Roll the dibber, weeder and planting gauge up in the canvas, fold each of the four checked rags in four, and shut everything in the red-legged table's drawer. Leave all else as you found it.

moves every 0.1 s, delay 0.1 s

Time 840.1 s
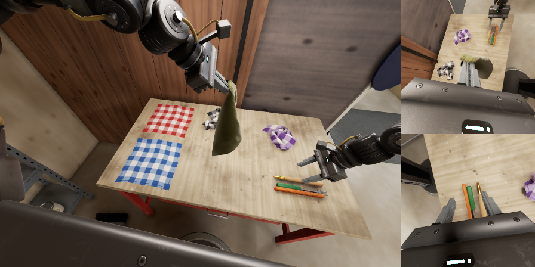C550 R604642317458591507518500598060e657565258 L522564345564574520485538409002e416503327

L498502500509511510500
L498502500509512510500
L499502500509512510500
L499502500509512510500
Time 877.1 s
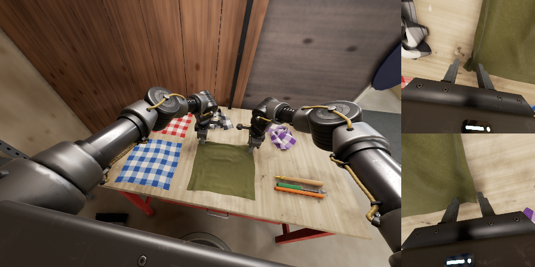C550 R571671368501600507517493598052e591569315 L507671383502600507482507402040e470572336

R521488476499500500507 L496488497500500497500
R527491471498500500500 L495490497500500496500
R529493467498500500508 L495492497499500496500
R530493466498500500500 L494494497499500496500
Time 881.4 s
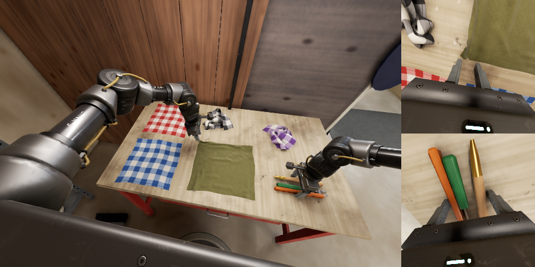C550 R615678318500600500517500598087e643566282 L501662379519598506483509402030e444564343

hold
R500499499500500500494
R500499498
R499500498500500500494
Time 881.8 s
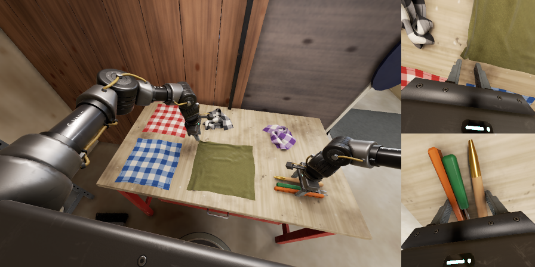C550 R615678318500600500517500599074e643566282 L501662379519598506483509402030e444564343

R499500497
R499500496500500500494
R500500496
R499500496500500500494
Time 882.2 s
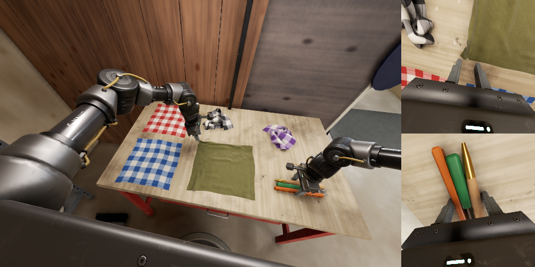C550 R615678317500600500517500599062e643566281 L501662379519598506483509402030e444564343

hold
R500500498
hold
R500500499500500500489
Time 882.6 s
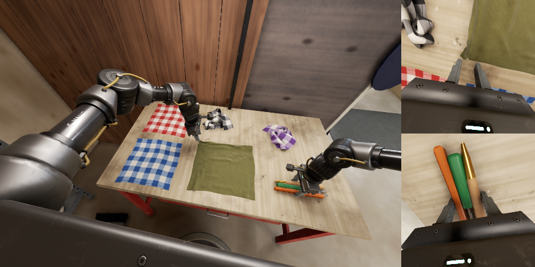C550 R615678316500600500517500599058e644566281 L501662379519598506483509402030e444564343

hold
hold
hold
hold
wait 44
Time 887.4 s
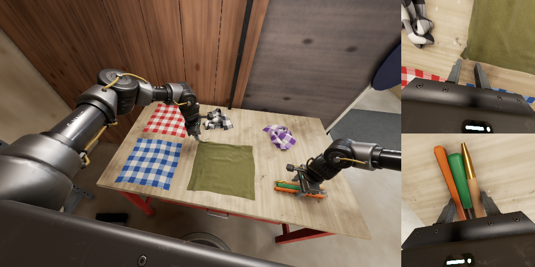C550 R615678316500600500517500599057e644566281 L501662379519598506483509402030e444564343

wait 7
R500498500
R499497500
R499494501
R498492501
R496491502
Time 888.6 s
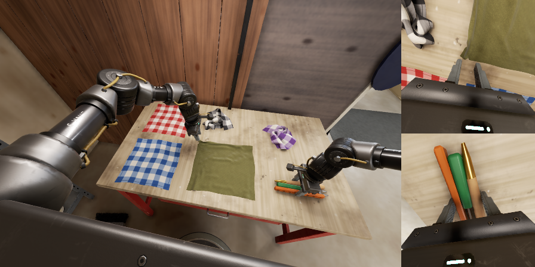C550 R614676316500600500517500599057e644565281 L501662379519598506483509402030e444564343

R494491503
R488492506
R483494508
R478496509
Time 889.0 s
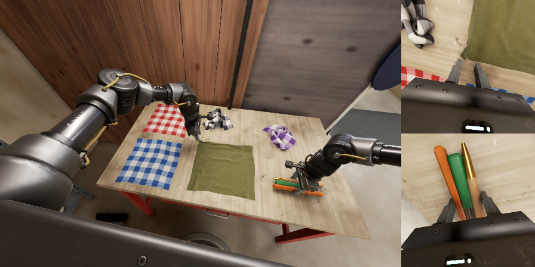C550 R610674318500600500517500598057e642564284 L501662379519598506483509402030e444564343

R475498511
R473499512e482501520
R473499512e481501520
R472499512e480500520
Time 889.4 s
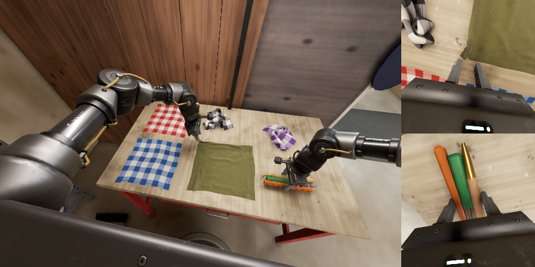C550 R599673323500600500517500599057e635565291 L501662379519598506483509402030e444564343

R473499512e480504518
R473499512e480503517
R473499512
R472499512
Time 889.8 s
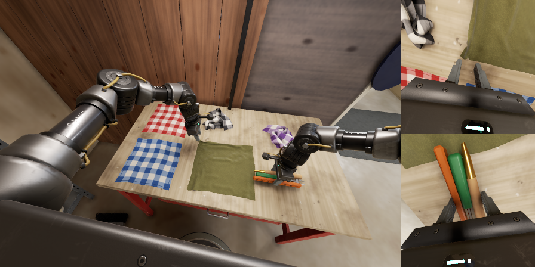C550 R588673328500600500517500598057e627566298 L501662379519598506483509402030e444564343

R472499512
R472499512
R472499512
R473499512
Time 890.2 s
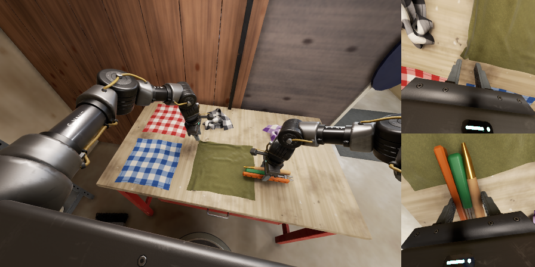C550 R577673333500600500517500598057e617568304 L501662379519598506483509402030e444564343

R473499512
R472499512
R473499512e474500513
R472499513
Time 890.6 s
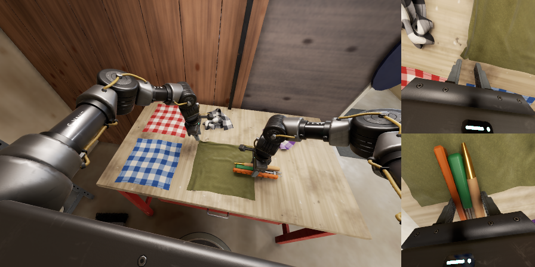C550 R565673338500600500517500599057e607569310 L501662379519598506483509402030e444564343

R473499513
R473499512
R473499511
R473499512
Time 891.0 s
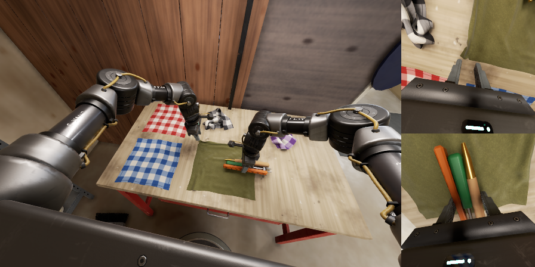C550 R554673343500600500517500599057e596570314 L501662379519598506483509402030e444564343

R475499511
R476499510
R478499509
R481500509
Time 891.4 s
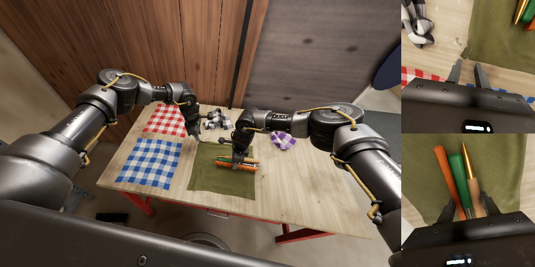C550 R544673347500600500517500599057e586571316 L501662379519598506483509402030e444564343

R482500508
R483500507
R483500507
R484500507
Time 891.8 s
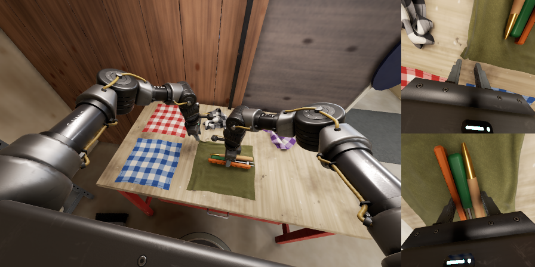C550 R537673351500600500517500599057e577573317 L501662379519598506483509402030e444564343

R484500506
R487501505e481499502
R490503504
R493504503
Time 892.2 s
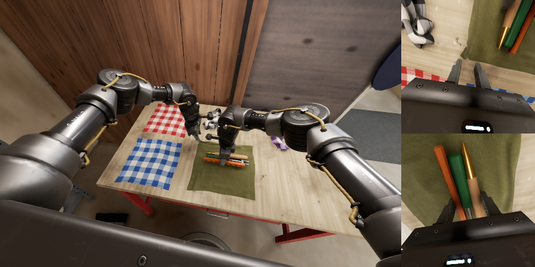C550 R531674353500600500517500599057e570573317 L501662379519598506483509402030e444564343

R496505501
R499506501
R500505500
R500504500
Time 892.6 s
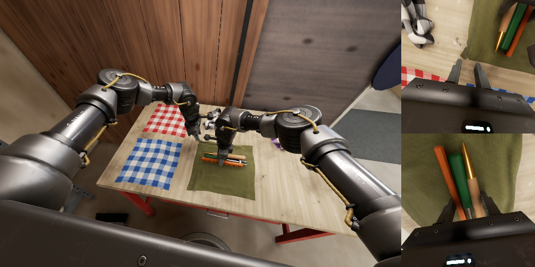C550 R530677353500600500517500599057e567575317 L501662379519598506483509402030e444564343

R500502500
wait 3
R500499500500500500511
hold
hold
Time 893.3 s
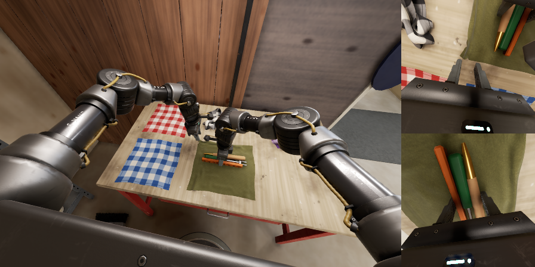C550 R530678353500600500517500599057e567576317 L501662379519598506483509402030e444564343

R500499499
hold
hold
hold
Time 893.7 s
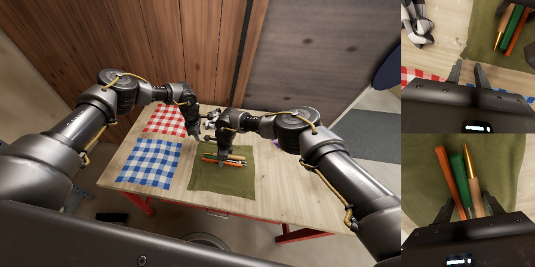C550 R530677353500600500517500599068e567575317 L501662379519598506483509402030e444564343

hold
R500498500
R500495500
R500489500 L501499500500500501500
R501485500 L502499500
R502482500 L503499499500500502500
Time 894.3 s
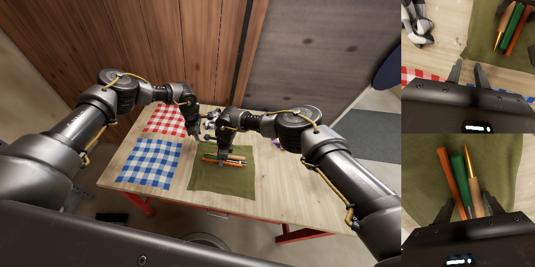C550 R530674353500600500517500599068e569573317 L501662379518598506483509402030e445564343

R504482502500501500495 L503499499500500502500
R510483504 L504499500500500503500
R517487508500500500486 L504501501500499503500
R526492512501499500500 L505503501500499504500
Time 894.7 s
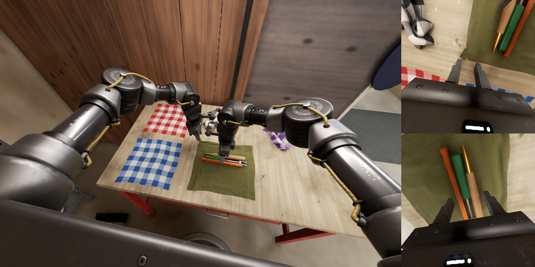C550 R533667355500600501518499598057e573568318 L503662379515599506482508402030e450564342

R534496515501500500491 L506504501500500504500
R539498517501500500500 L507504501500500504500
R540499519502500500491 L507504501500500505500
R540500519 L506505501500500505500
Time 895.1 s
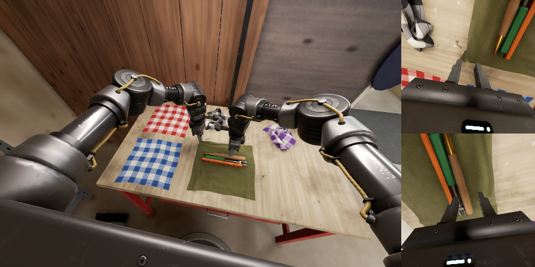C550 R547666361500600502517498598039e581567318 L505663380509599506483507402030e457565341

R540500518502500499492 L506505501500500504500
R536500516 L506504501500500504500
R530499514501500500500 L505503501500500503500
R522499510501500500500 L504502501500500503500
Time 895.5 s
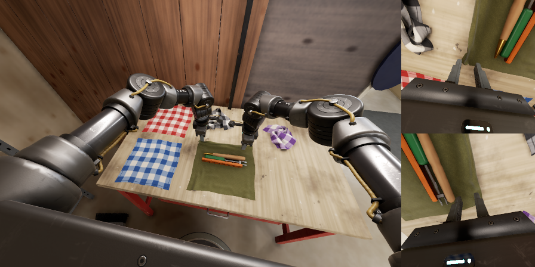C550 R562666368501600504517496598028e586567317 L507665380503600506482506402030e466567339

R514500506
R506500503 L501500500
hold
hold
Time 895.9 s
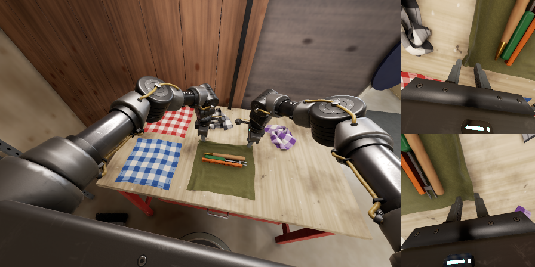C550 R568666371501600505517495598028e586567317 L508666380501600505482505402030e469568338

hold
hold
hold
R500499500e502497501 L500499500e500499501
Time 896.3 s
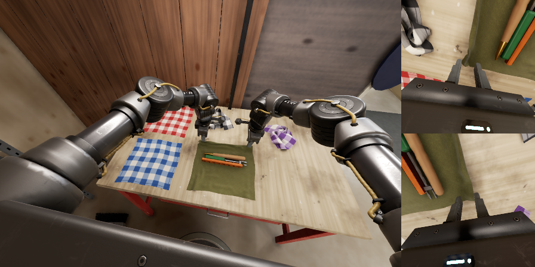C550 R568666371501600505517495598028e587567317 L508666380501600505482506402030e469568338

Re503498501 Le498500502
Re505500501 Le496502503
R500499500e506503500 Le495503503
Re506504500 Le495504503
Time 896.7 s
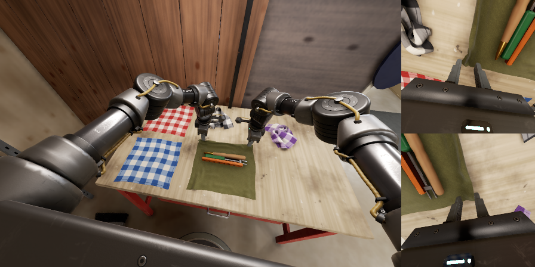C550 R568662371501600505517495598028e588563317 L508662380501600505482506402030e467564339

Re506505500 Le495504503
Re506505500 L500499499e495505503
Re506505500 Le495505503
Re505506500 L500499500e496506502
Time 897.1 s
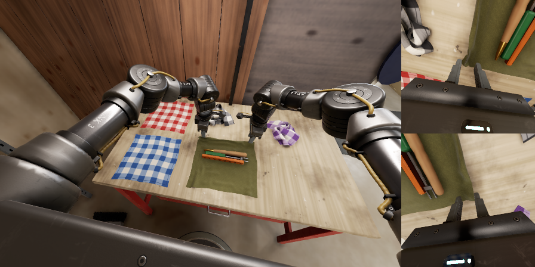C550 R568655371501600505517495598028e591558317 L508654380501600506482506402030e465559340

Re504506500 Le497506502
R500500500e504505500 Le497506501
Re504506499 L500501499e497506501
Le497504500
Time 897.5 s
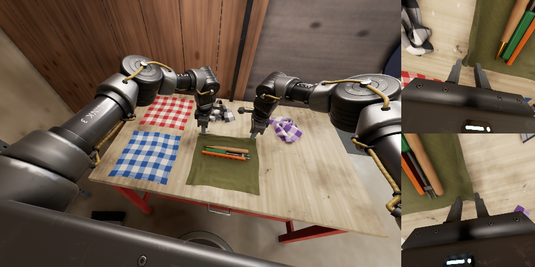C550 R568647371501600505517495598028e592553317 L508646380501600506482506402030e463554341

R500500500
hold
hold
L500501500
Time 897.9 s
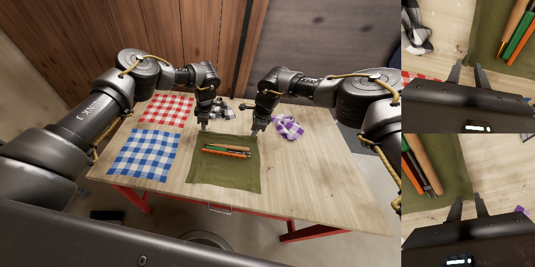C550 R568644371501600505517495598028e592551317 L508644380501600506482506402030e463551341

hold
hold
hold
R500502500 L500502499
R500504500 L500504499499500500497
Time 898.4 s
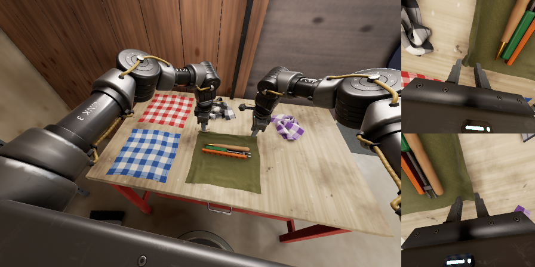C550 R568644371501600505517495598028e592551317 L508644380501600505482506402030e463552341

R500508500499500500500 L501508500
R500511500 L501511500498500500500
R500514499498500500500 L501514500498500501500
R500515500498500500497 L502516499498500501500
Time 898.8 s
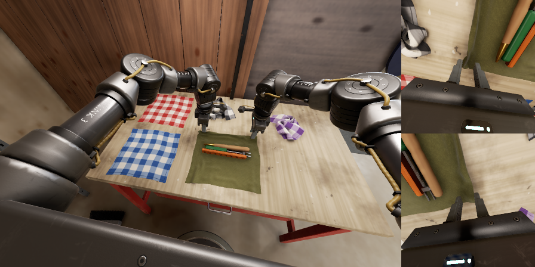C550 R568649371501600503517497598028e590554317 L509648380501600503482503402027e466555340

R500515500498500501500 L502516499498500501500
R500514500 L501514499498500500500
R500512500499500500500 L501512500
R500510500 L501510500
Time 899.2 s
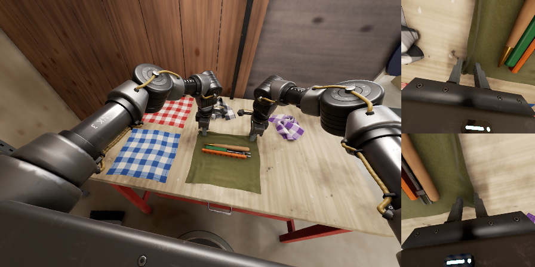C550 R568654371500600501517499598025e587559318 L509654380500600500482500402027e470560339

R500508500 L500509499
R500506500 L499506500
R500504500 L500504500
R500503500
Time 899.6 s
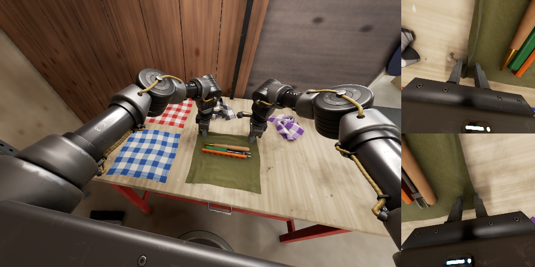C550 R568657371500600500517499598025e586561318 L509657380500600500482500402027e471562338

L500501500
L500501500499500500497
hold
hold
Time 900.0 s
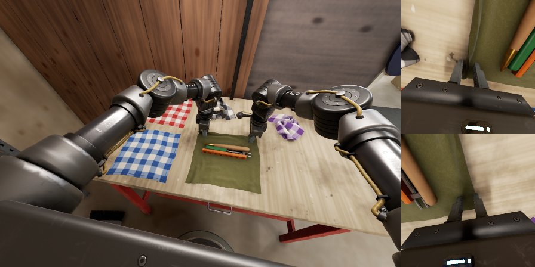C550 R568657371500600501517499598025e586561318 L509657380500600500482500402024e472563338

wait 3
L500501501500500500503
R500502499500501500496 L500501500500500500497
R500502498
R500502498499500500492 L500501498500500500490
R500502498 L500501498
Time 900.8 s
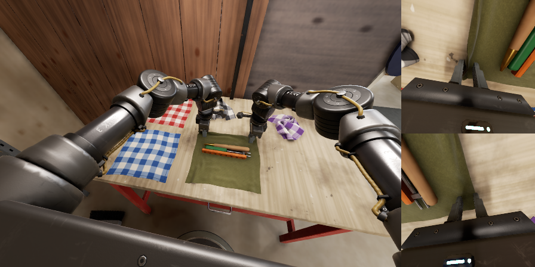C550 R568657371500600501518499598018e586561318 L509657380500600499482500402017e472563338

R500502497500500500496 L499501498500500500497
R499502496 L499501498
R500502496500500500493 L500501498500499500493
R500502496499500500493 L500501497500500500493
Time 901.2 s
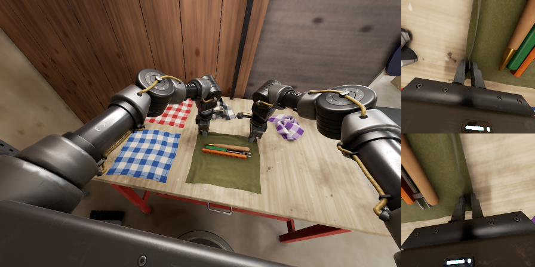C550 R568657370500600501518499598007e588561318 L509657379500600500482500402007e470562339

R500502496499500500495 L499501496500500500495
R499502496
R499502497 L500501497
R500502498
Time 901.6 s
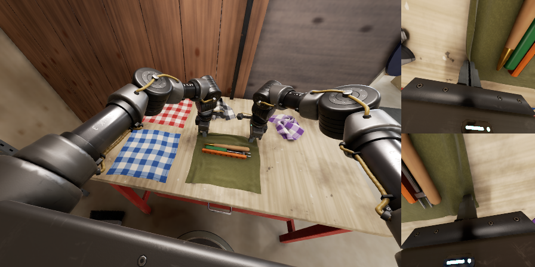C550 R568657369500600500518500598000e589560317 L509657378500600500483500402002e469562339

hold
hold
R500500499
R500499498500500500516
R500496498
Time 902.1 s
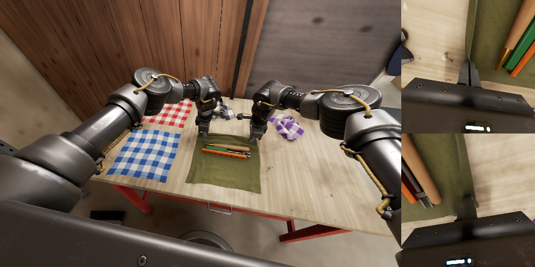C550 R567657368500600500518500598000e589560317 L509657377500600500483500402002e468562339

R500493498500500500526
R499492498
R499494497500500500507
R499496496
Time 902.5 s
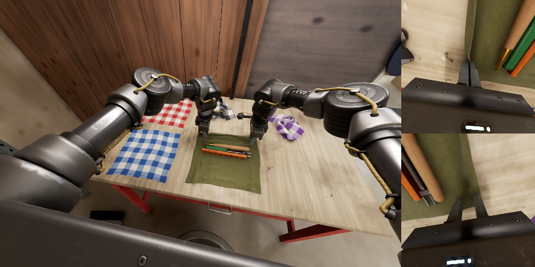C550 R567654367500600500518500598032e591558317 L509657377500600500483500402002e468562339

R498499496500500500507
R498500496
R498501496
R499501497
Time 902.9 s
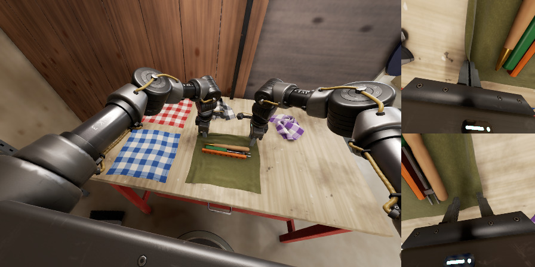C550 R567654366500600501518499598040e593558317 L509657377500600500483500402002e468562339

hold
R500500499
hold
hold
hold
